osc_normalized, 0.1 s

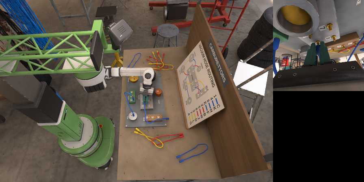R 592 84 78, -14 -54 -83, 97 -26 1, 12. Base. Camera 592 -495 1125, -5 55 -84, 100 0 -7

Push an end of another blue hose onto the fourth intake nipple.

[0.000, 0.000, 0.000, 0.000, 0.000, 0.000, 1.00, 0.000, 0.000, 0.000]
